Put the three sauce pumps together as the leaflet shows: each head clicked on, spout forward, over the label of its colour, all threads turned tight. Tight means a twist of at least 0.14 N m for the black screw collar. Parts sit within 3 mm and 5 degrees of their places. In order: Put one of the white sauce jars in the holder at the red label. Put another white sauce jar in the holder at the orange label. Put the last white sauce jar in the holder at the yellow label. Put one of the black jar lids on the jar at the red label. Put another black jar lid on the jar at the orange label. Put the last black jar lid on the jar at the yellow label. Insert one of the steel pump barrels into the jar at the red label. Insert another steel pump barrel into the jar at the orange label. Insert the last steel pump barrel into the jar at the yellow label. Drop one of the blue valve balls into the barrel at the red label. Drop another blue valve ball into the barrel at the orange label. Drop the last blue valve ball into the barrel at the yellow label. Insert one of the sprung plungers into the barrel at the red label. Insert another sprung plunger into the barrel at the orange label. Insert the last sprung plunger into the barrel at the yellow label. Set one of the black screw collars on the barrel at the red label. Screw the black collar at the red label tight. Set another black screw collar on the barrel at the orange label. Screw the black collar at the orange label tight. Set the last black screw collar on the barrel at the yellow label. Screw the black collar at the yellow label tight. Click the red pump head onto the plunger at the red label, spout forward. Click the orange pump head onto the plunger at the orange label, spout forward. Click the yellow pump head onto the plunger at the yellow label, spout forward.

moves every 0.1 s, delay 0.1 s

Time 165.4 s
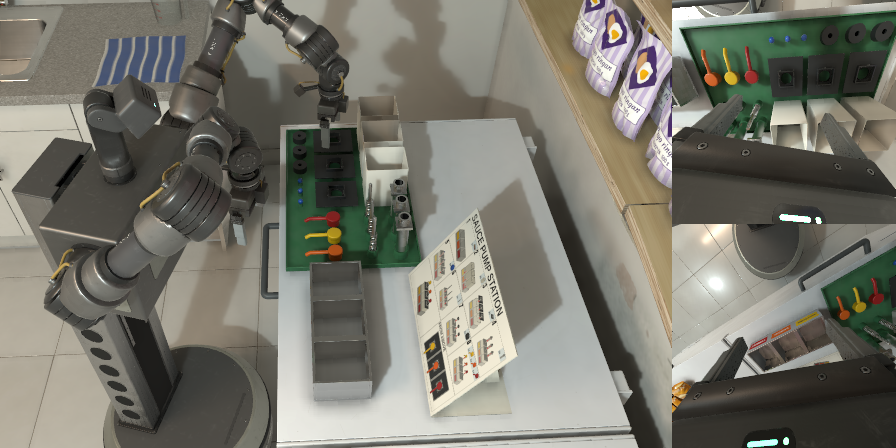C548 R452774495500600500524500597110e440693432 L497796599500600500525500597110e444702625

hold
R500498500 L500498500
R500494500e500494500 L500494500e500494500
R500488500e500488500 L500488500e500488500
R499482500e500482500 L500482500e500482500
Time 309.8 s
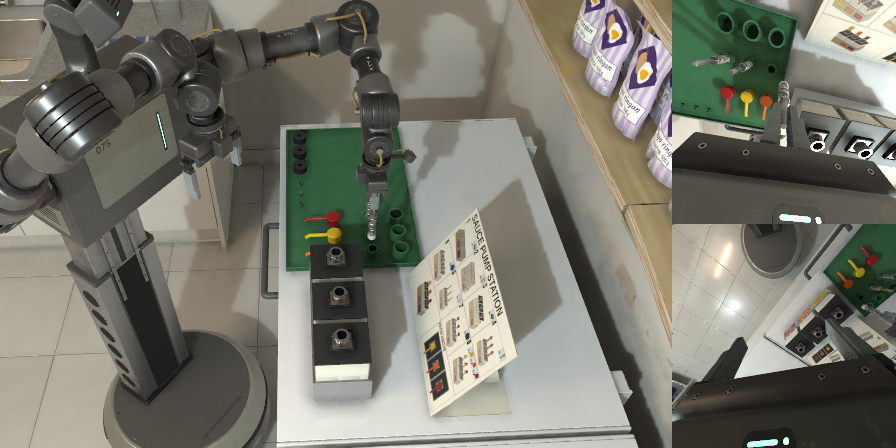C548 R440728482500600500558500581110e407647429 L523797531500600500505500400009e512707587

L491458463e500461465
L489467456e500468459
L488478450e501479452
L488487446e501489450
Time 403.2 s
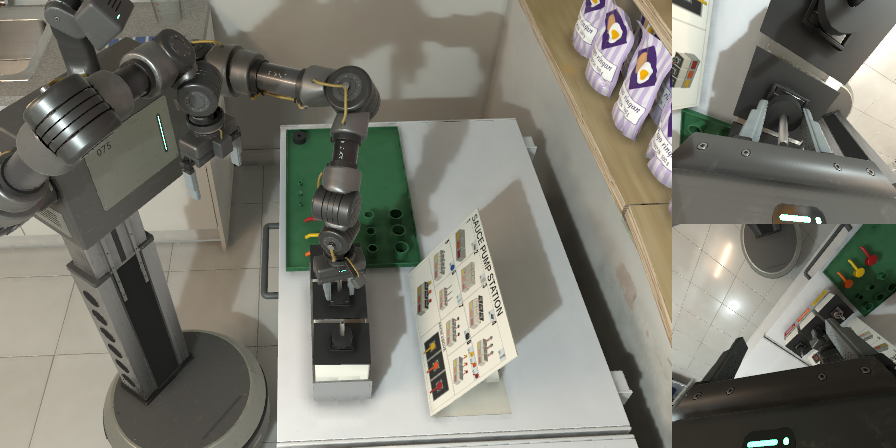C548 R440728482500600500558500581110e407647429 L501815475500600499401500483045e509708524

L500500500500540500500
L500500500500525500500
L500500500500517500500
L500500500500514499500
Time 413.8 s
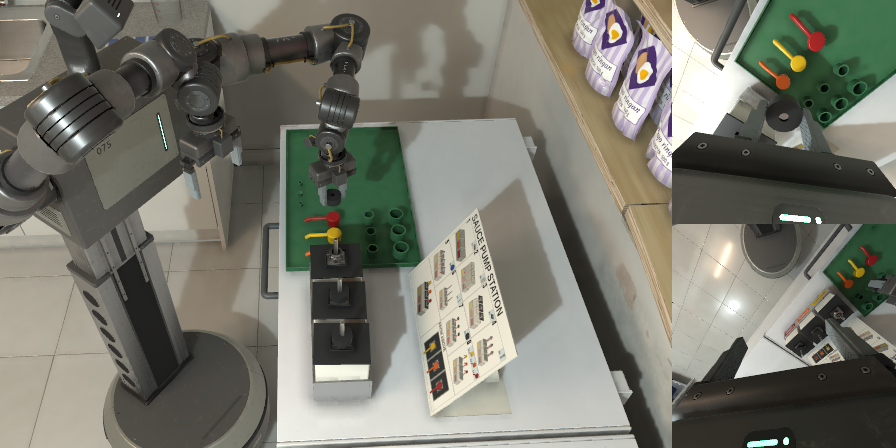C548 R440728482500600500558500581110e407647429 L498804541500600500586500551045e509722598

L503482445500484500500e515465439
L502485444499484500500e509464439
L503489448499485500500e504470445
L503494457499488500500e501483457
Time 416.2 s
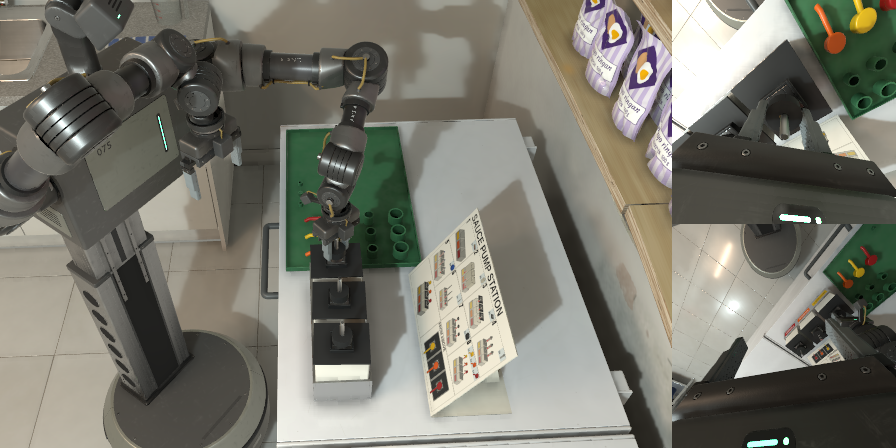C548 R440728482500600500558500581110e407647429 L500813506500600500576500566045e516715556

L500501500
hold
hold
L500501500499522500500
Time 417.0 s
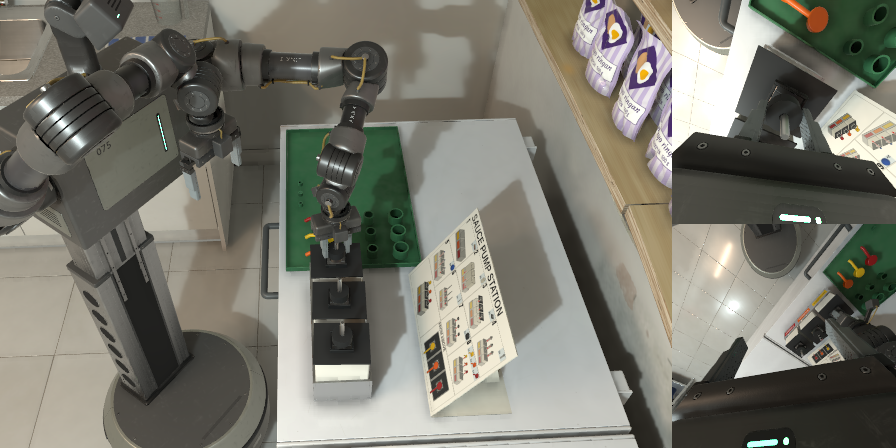C548 R440728482500600500558500581110e407647429 L500813505500600501598500520045e516713555

L500501500500555500500
L500501500500556500500e499494495
L500501500500556500500
L500501500501555500500
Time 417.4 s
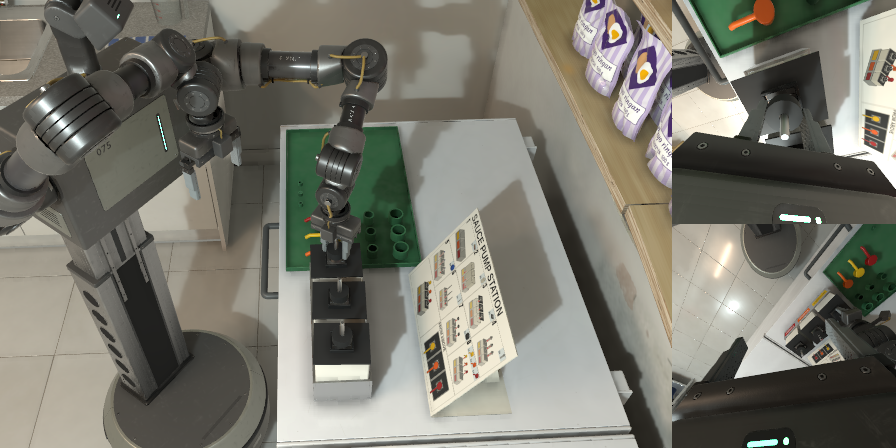C548 R440728482500600500558500581110e407647429 L499813505501600500583500444045e516711554

L500501500501555500500e500494497
L500501500500555500500
L500501500500555500500e500502501
L500501501501555500500
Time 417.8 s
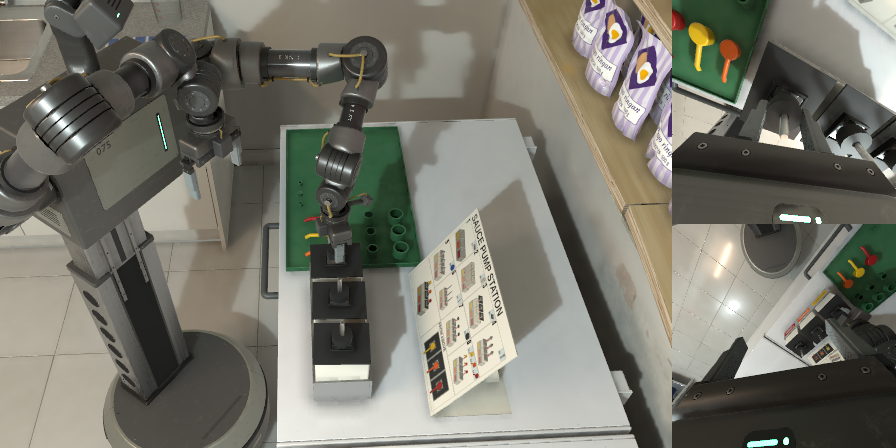C548 R440728482500600500558500581110e407647429 L499813505501600500519500402045e516709553

L500501501501556500500
L500501500501556500500
L500501500500555499500e500501500
L500501500500555499500e500506501
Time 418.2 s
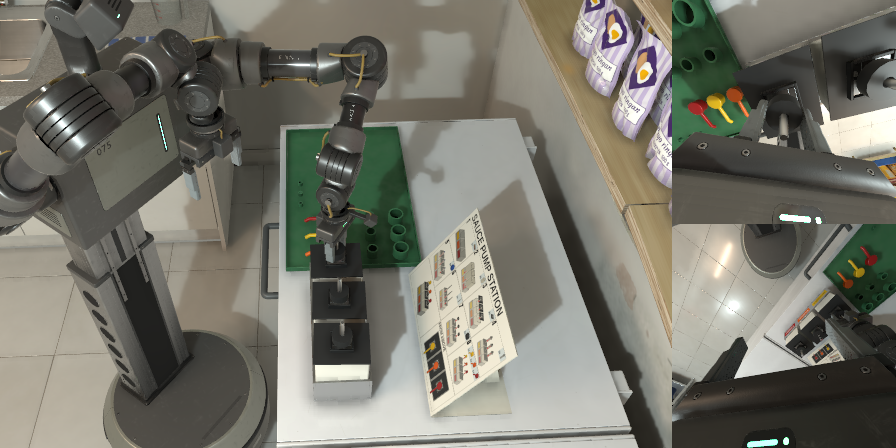C548 R440728482500600500558500581110e407647429 L499813505500600500443500418045e516709553

L500501500500556500500
L500501500501556500500
L500501500500556500500
L500501500500555499500e500502500
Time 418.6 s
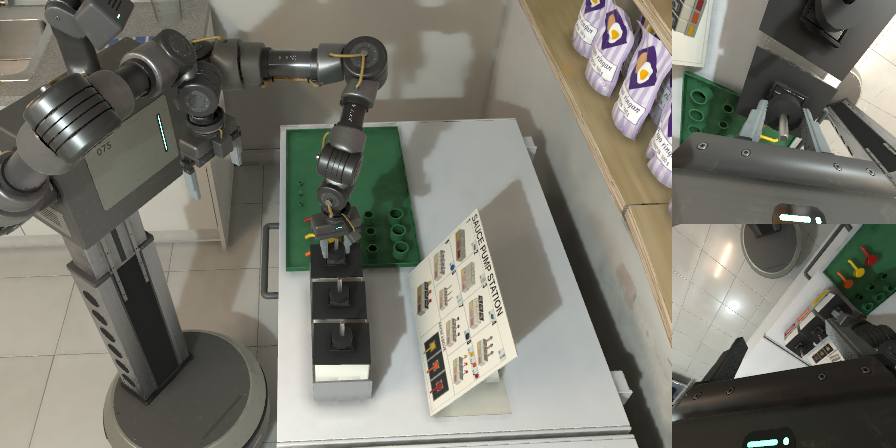C548 R440728482500600500558500581110e407647429 L499813505500600499402500483045e516709554

L500501500500555499500
L500501500500555500500
L500501500500555500500
L500501500500556500500
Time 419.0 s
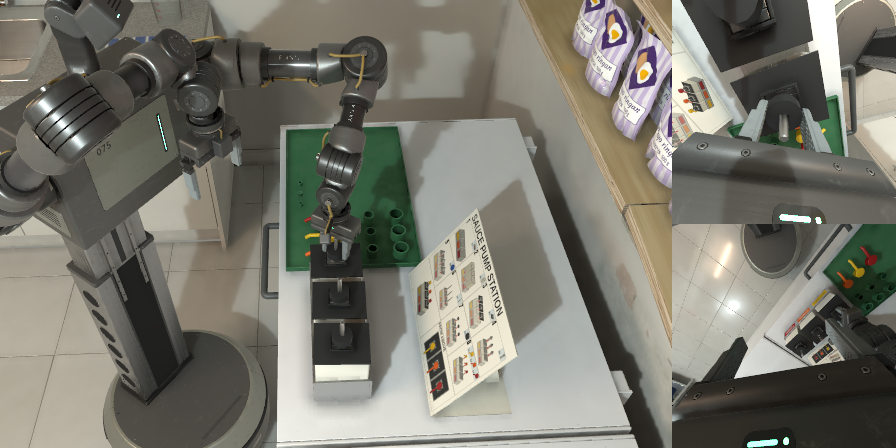C548 R440728482500600500558500581110e407647429 L499813506500600500418500558045e516709553

L500501500500556499500
L500501500500555499500
L500501500500551500500
L500501500500533500500
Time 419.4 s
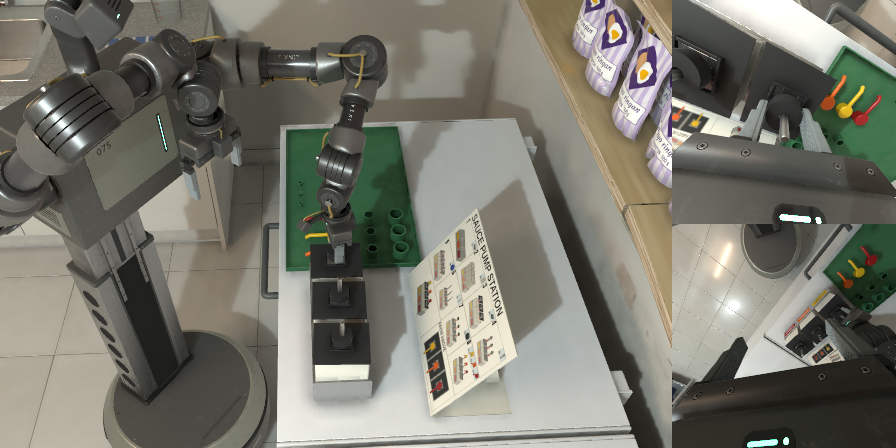C548 R440728482500600500558500581110e407647429 L499813506500600500484500599045e516708552

L500501500500513500500
hold
hold
L500501500499500500510
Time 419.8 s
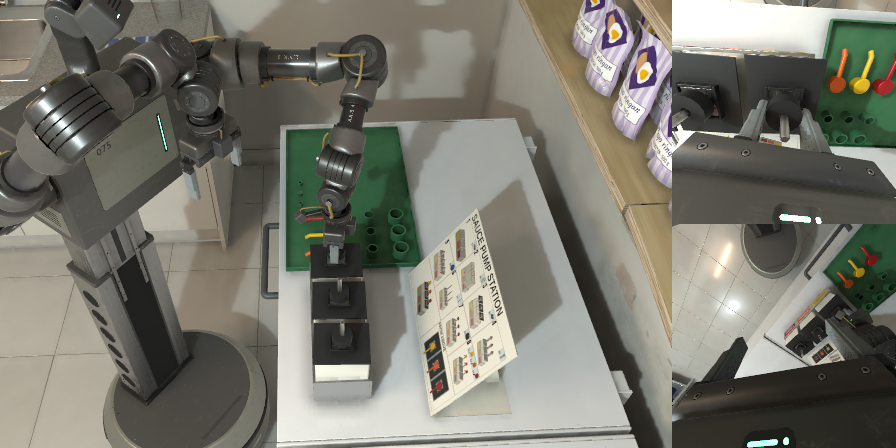C548 R440728482500600500558500581110e407647429 L500813505499600500514500599045e516707551

L500501500499500500509
hold
hold
L500500500500496500500e499498497
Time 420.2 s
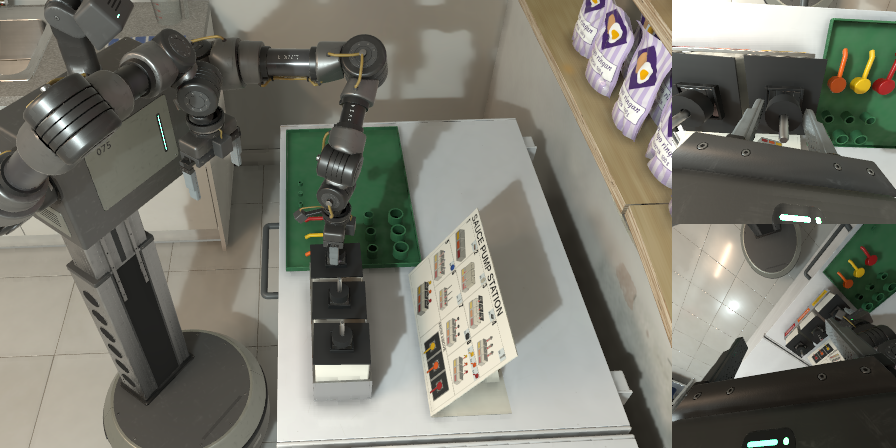C548 R440728482500600500558500581110e407647429 L500814506499600500514500599054e516707552

L499499500500477500500e500498500
L499499500500457500500
L500499500500446500500
L500501500500444500500
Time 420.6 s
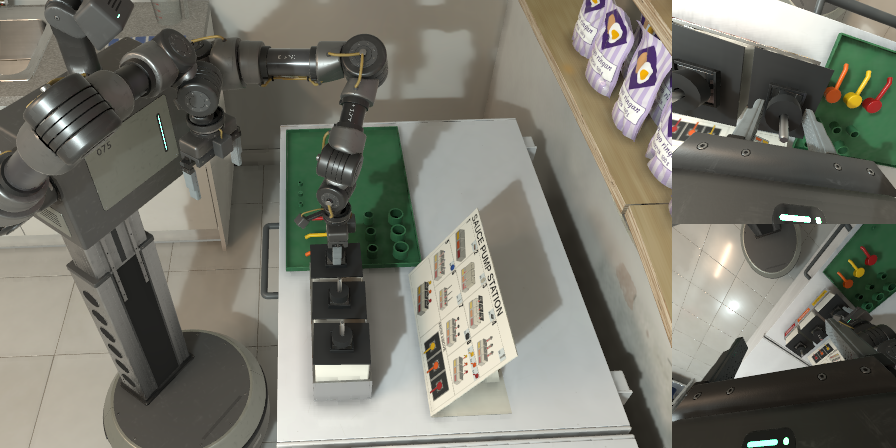C548 R440728482500600500558500581110e407647429 L499813506499600500483500599054e516707552

L500500500500444500500
L500500499500444500500e500506501
L500500499500444500500
L500500499500444500500
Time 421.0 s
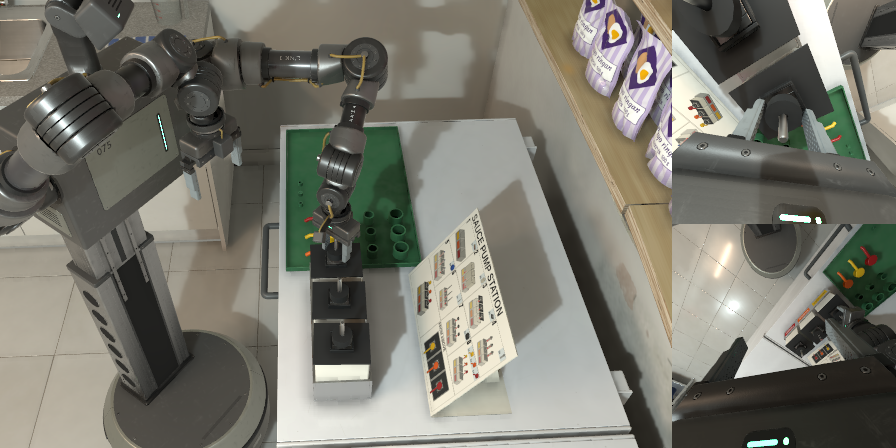C548 R440728482500600500558500581110e407647429 L500814506500600500418500557054e516710554

L500500501500444500500e500504502
L500500501500444500500
L500500500500444500500
L499500500500444500500
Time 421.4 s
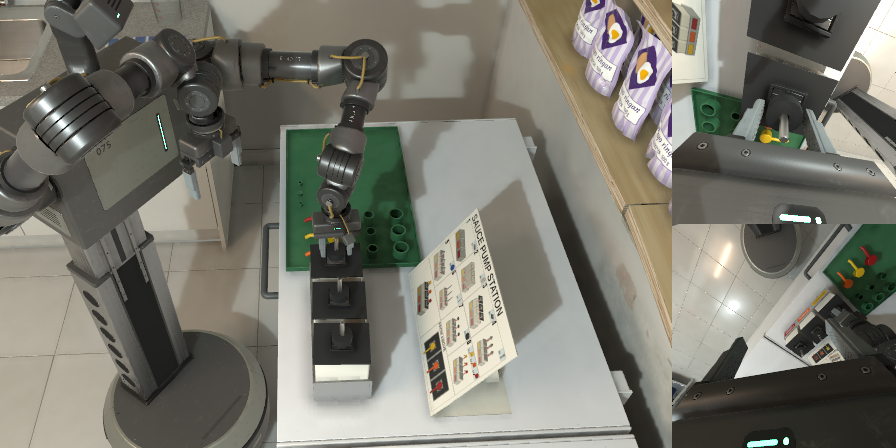C548 R440728482500600500558500581110e407647429 L500814506500600500402500480054e516712555

L499500500500444500500
L500499500500444499500e501504501
L500500500500444500500
L500500499500444500500
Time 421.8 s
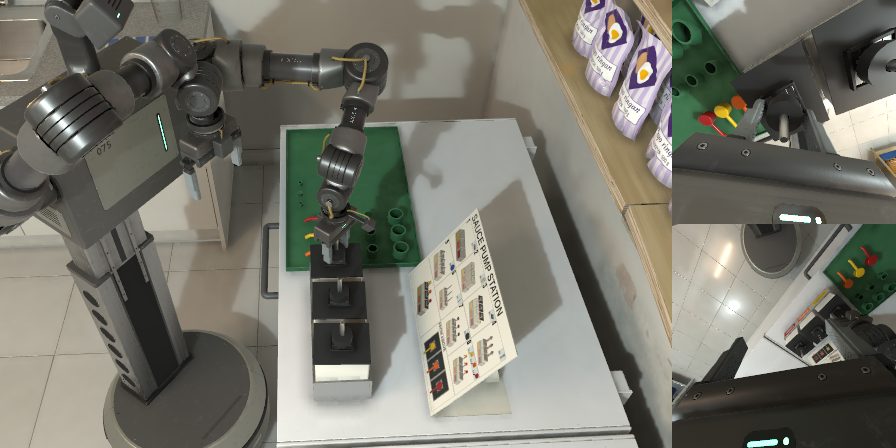C548 R440728482500600500558500581110e407647429 L500814506500600500447500416054e516715556

L500500500500443500500e500504500
L500499500500444500500
L499500500500444500500
L499501501500443500500
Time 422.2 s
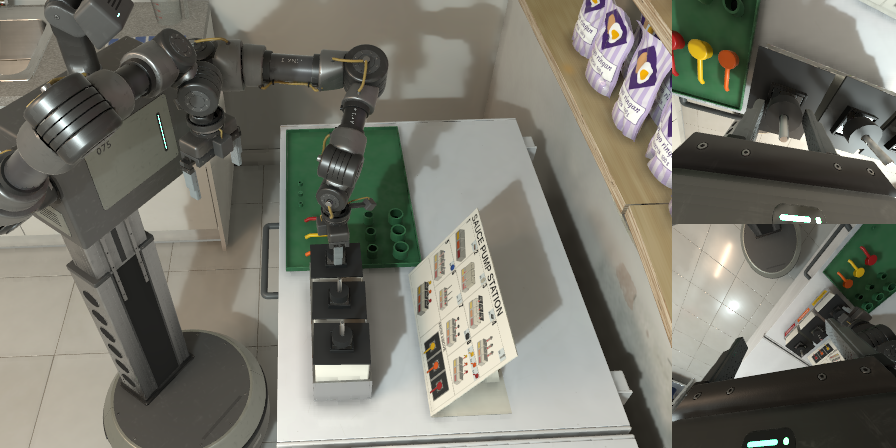C548 R440728482500600500558500581110e407647429 L500813505500600500524500403054e516717557

L500500500500444500500e500504501
L500499500500444500500
L500499500500444500500
L500500500500447500500e500501500
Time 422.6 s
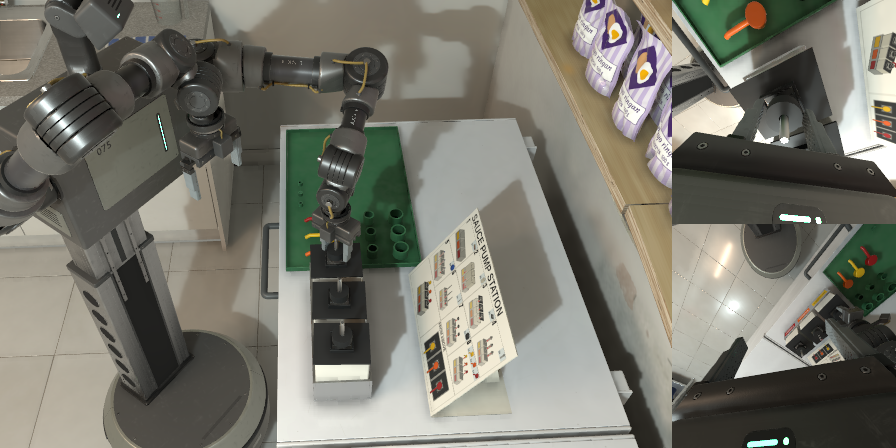C548 R440728482500600500558500581110e407647429 L500814506500600500586500450054e516719557

L500501500500466500500
L500500499500487500500
L499500500
L499500500500500500486
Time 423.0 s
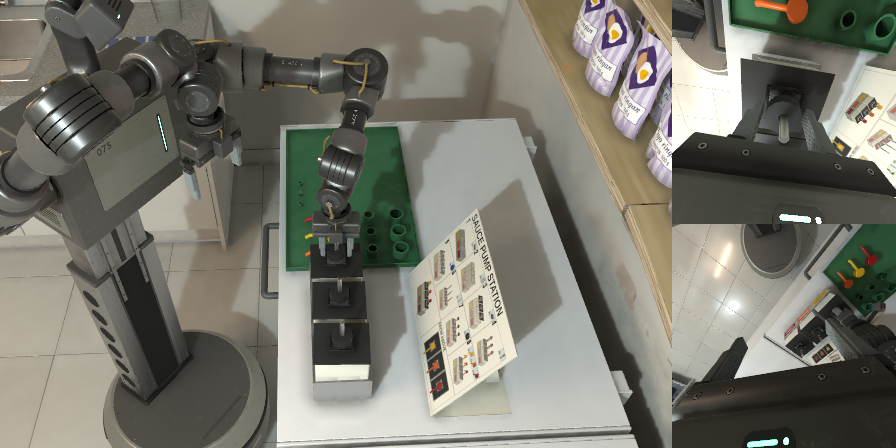C548 R440728482500600500558500581110e407647429 L500814506500600501600500498054e516720558

hold
hold
hold
L500500500500504500500
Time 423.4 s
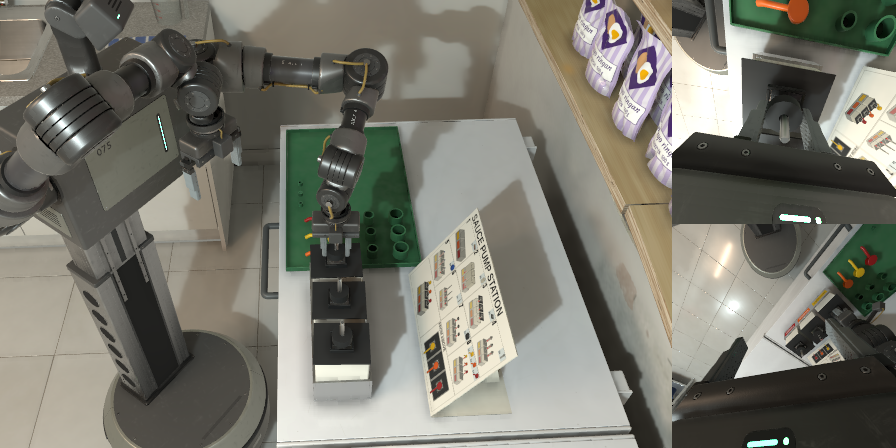C548 R440728482500600500558500581110e407647429 L500814506500600501600500498045e516720558

L500500500500523500494e500496498
L500500500500543500500
L500500500500554500500
L500500500500556500500e500493497
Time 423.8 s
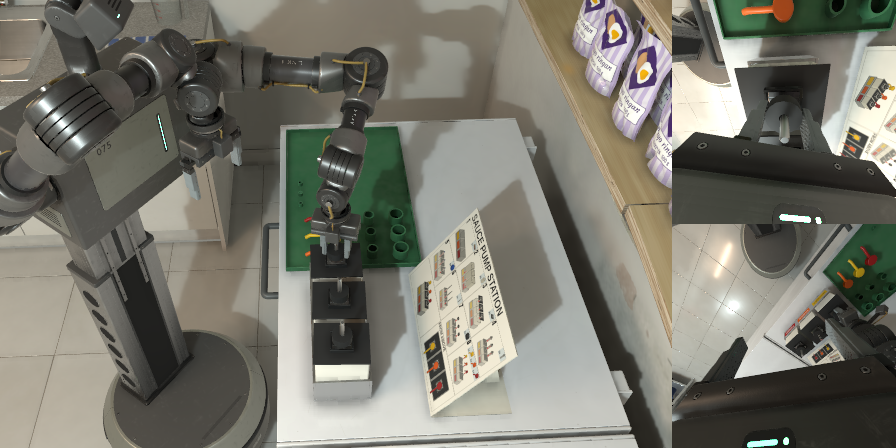C548 R440728482500600500558500581110e407647429 L500814506500600500595500468045e516719557

L500500500500557500500
L500500500500557500500
L500500500500557500500
L500500500500556500500e500492497
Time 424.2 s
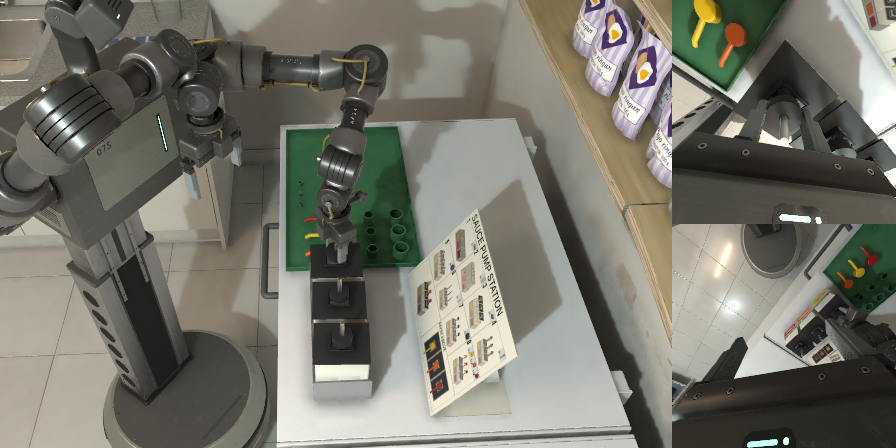C548 R440728482500600500558500581110e407647429 L500814505500600500542500409045e516716556

L500500500500556500500
L500500500500556500500
L500500500500556499500
L500500500500557499500
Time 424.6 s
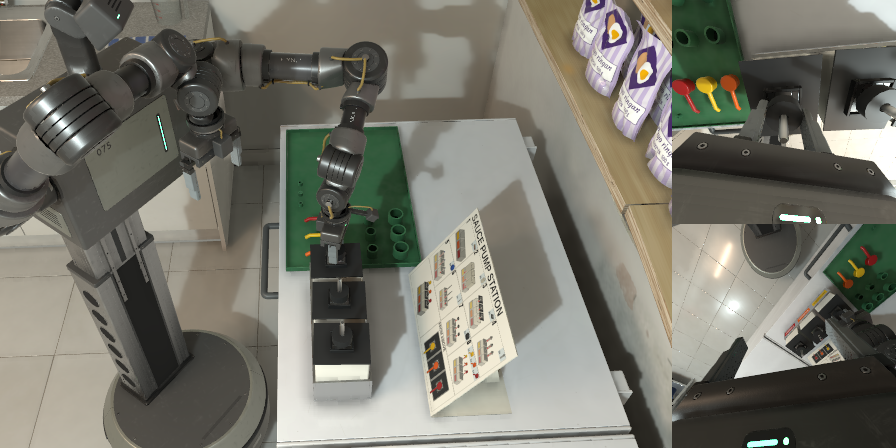C548 R440728482500600500558500581110e407647429 L500814505500600500464500407045e516714556

L500500500501557500500e500491495
L500500500501556500500
L500500500500557500500
L500500501500557500500
